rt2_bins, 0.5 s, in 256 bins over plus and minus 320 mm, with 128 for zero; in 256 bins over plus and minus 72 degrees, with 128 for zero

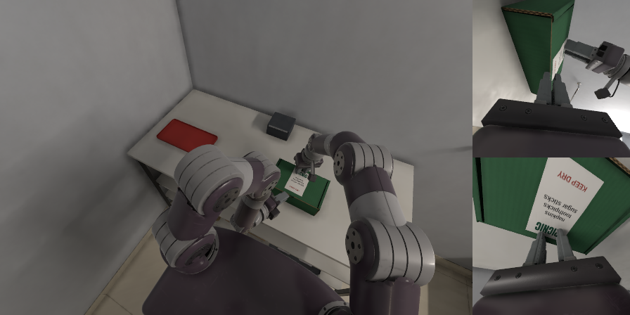R 554 16 88, 14 8 -99, -54 84 -1, 24. L 402 37 84, 86 -40 -32, 28 -15 95, 8. Base. Head 29 54. Camera 4 35 842, 51 28 -81, 48 -88 0

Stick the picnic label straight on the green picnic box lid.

0 117 129 128 128 128 128 190 130 130 115 129 130 112 230 128 128 128 128 128
